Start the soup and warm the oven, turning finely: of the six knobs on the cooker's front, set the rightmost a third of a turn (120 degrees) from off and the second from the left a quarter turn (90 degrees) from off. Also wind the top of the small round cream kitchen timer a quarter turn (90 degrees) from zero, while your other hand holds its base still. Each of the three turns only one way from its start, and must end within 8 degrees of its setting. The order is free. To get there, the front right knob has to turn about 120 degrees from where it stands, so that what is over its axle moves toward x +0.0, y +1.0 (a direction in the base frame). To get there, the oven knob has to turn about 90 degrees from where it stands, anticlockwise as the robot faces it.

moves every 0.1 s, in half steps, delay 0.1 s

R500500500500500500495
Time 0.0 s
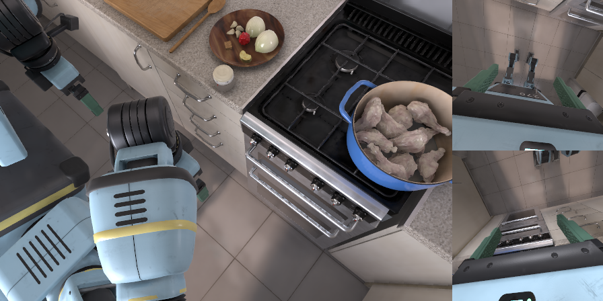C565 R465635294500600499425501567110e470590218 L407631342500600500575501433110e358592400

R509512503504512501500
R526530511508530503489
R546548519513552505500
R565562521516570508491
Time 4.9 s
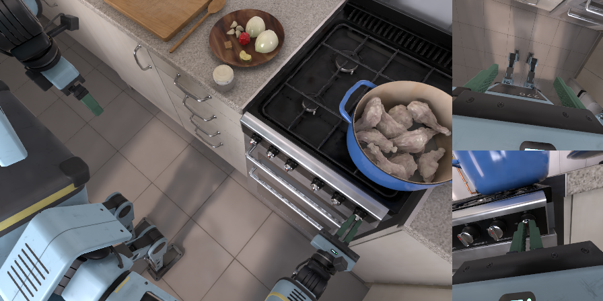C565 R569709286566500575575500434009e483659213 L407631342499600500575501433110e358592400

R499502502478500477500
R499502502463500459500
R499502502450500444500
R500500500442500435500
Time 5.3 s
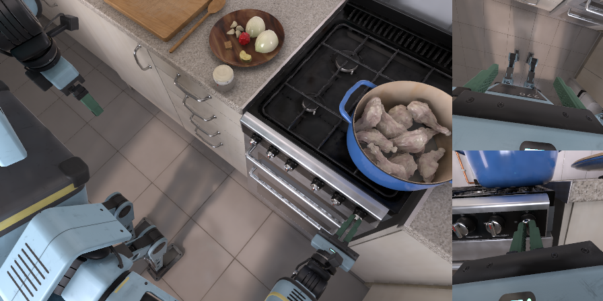C565 R569709286566500575571470437009e483660213 L407631342500600500575501433110e358592400

R500500500441500434500
R500500500441502432500
R500500500439502432500
R500500500439502432500
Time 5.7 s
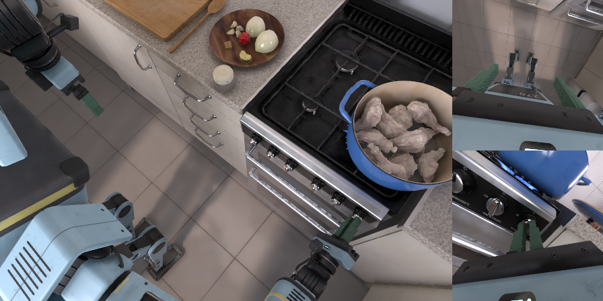C565 R569710287566500575541417463009e483660213 L407631342499600500575501433110e358592400

R501500498441502432500
R501498498441502432500
R503498499439502432500
R503498499447502439500
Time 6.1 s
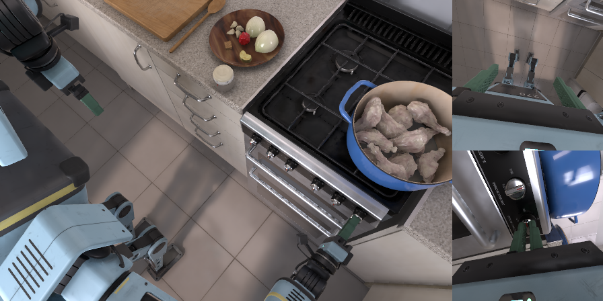C565 R569710287566500575492401507009e483661213 L407631342499600500575501433110e358592400

R501496498458500451500e504494501
R501496498473500469500
R501496498488500485500
hold
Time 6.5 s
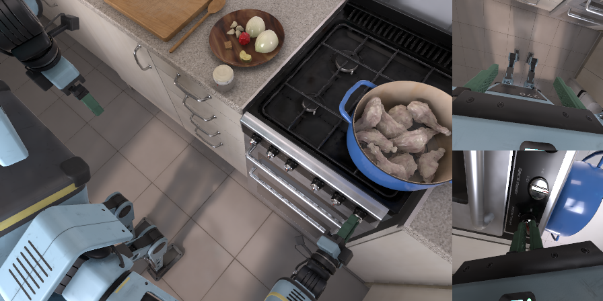C565 R569710287566500575463413533009e483660213 L407631342499600500575501433110e358592400

hold
R501496498502500501521
hold
hold
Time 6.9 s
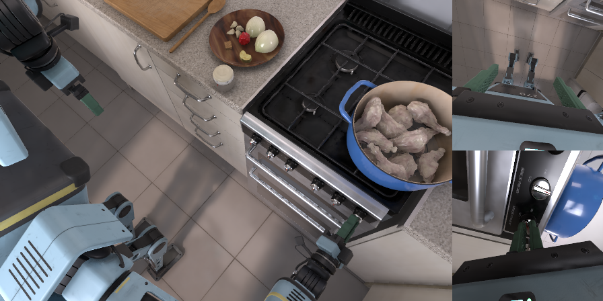C565 R569709286566500575463413533018e483660213 L407631342499600500575501433110e358592400

R499502502500500500500
R497502501501500503500
R489500494512500513500
R476500489524500528500
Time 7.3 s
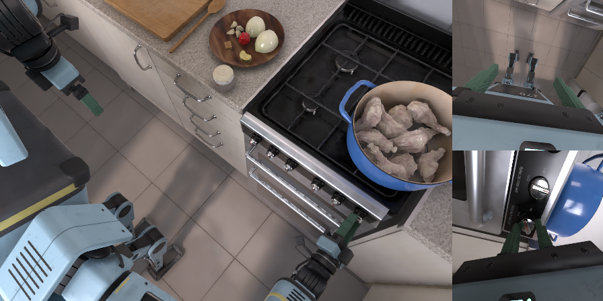C565 R569709286566500575464412532030e483659212 L407631342499600500575501433110e358592400

R457500495538500543500
R440500506547500553500
R430502524550500556500
R423500538552500557500
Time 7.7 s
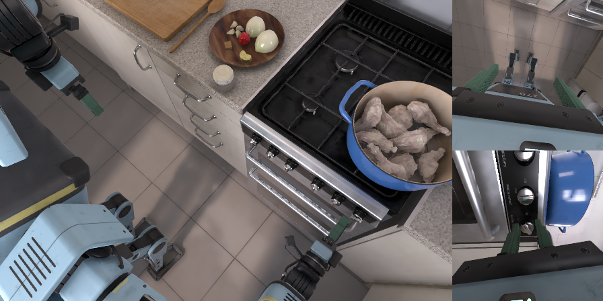C565 R558709286567500575497400503030e482654209 L407631342499600500575501433110e358592400

R418500552552500557500
R414500563551498559500
R411502572552498557500
R411502579552500557500
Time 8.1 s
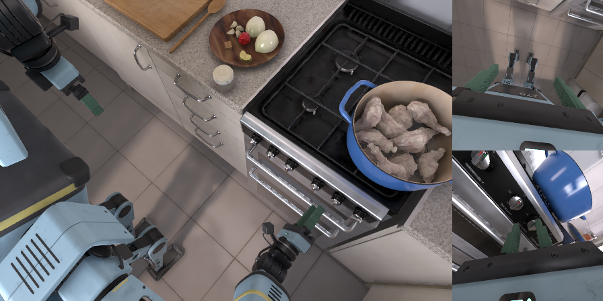C565 R540709298567500575540415465030e481655208 L407631342499600500575501433110e358592400

R412502581550500556500
R411500583550498556500
R414500582550498556500e496562528
R419500577549500553500e494564534
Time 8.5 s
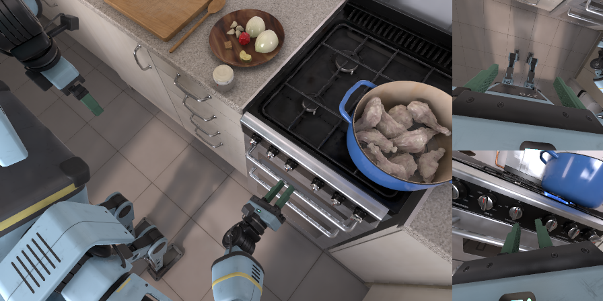C565 R520710316567500575568459439030e480667213 L407631342499600500575501433110e358592400

R436500562541500544500
R455502543530500534500
R477502522517500519500
R493498508
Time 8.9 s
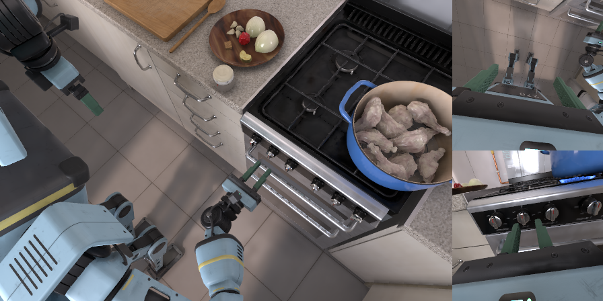C565 R508710329567500574574499433030e479677218 L407631342499600500575501433110e358592400

hold
R500500500
R502500501
R509500512
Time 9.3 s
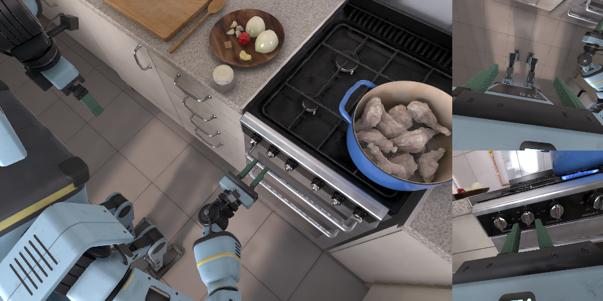C565 R507709329567500574574500433030e479677218 L407631342500600500575501433110e358592400

R515498522500500500497
R522498527
R524500528500498500497
R520498522
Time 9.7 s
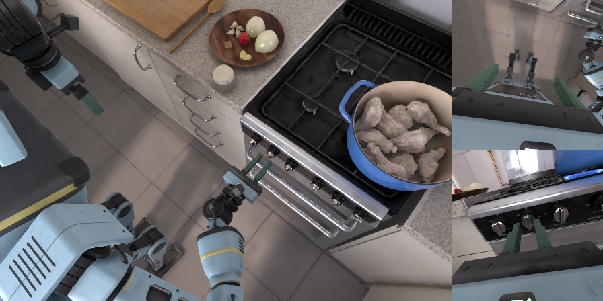C565 R512709334566499575575500434026e479680222 L407631342500600500575501433110e358592400

R511500512
R504500506
hold
hold
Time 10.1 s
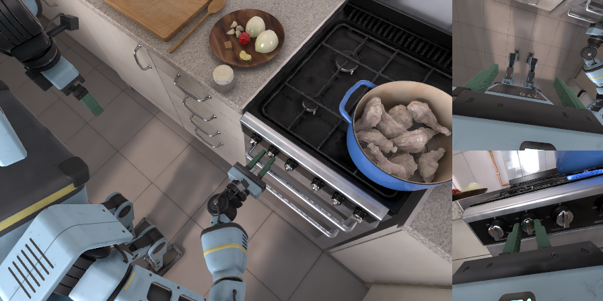C565 R513709336566499575575500434026e479681223 L407631342499600500575501433110e358592400

R501500498499500502474
hold
hold
hold
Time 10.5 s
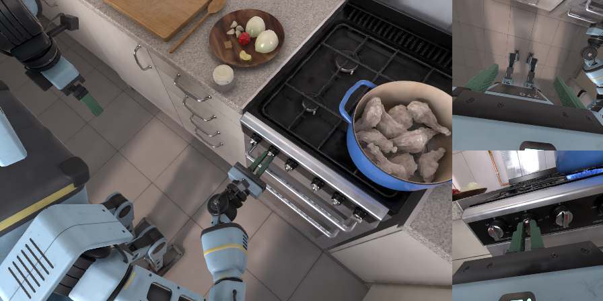C565 R514709336566500575575500434009e479680223 L407631342499600500575501433110e358592400

R497500503
hold
R497500503497500497500
R497500503486500485500
R497500503474500472500
R497500503460500456500
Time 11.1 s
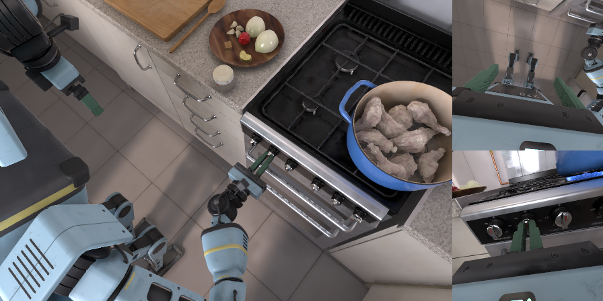C565 R514709336566500575574490434009e480680223 L407631342499600500575501433110e358592400

R497500503452500445500
R497500503447500441500
R497500503445500440500
R497500501446500438500e512488508
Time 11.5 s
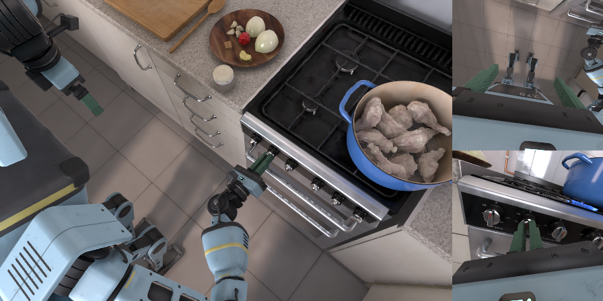C565 R514709336566500575560439447009e481678224 L407631342499600500575501433110e358592400

R497498501446500438500
R497498501446500438500
R497498501449500441500
R497498501456500450500
